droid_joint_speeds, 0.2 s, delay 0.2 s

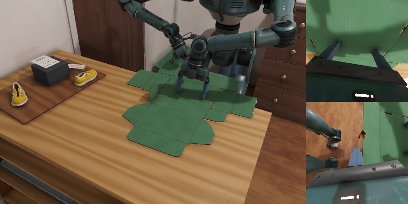R joints 66 54 -104 131 55 -36 153, 298 -57 18, 10 62 -78, 91 25 32, 0. L joints 78 15 -98 86 -111 75 -106, 488 16 17, 19 0 -98, 2 100 0, 101. Torso joints 395. Base. Camera 1384 319 653, -71 -38 -59, -48 88 1

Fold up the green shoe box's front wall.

[0.42, -0.11, -0.02, -0.35, 0.79, 0.02, -0.49, 1.00, 0.00, 0.00, 0.00, 0.00, 0.00, 0.00, 0.00, 0.08, 0.000, 0.000, 0.000, 0.00]
